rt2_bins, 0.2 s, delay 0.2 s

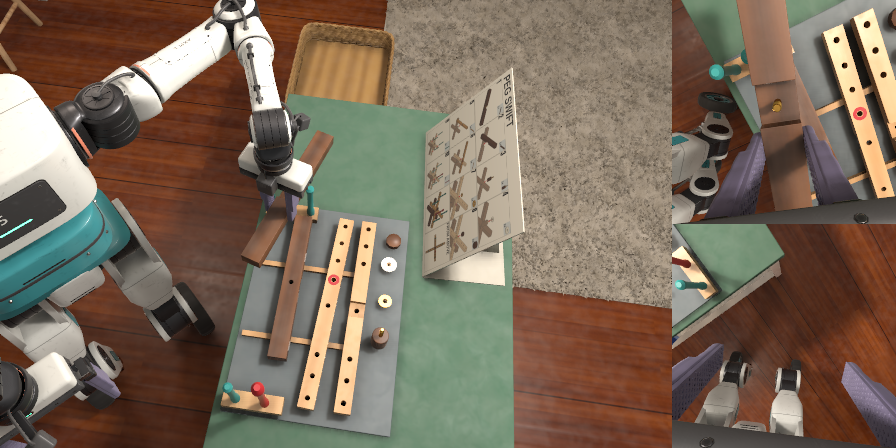R 436 -61 327, 0 0 -100, 0 -100 0, 128. L 280 428 202, 1 -1 -100, 90 44 0, 39. Base. Camera 766 149 1172, -35 31 -88, 63 78 2

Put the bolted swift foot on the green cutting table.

0 128 128 128 128 128 128 0 107 160 124 129 129 110 196 128 128 128
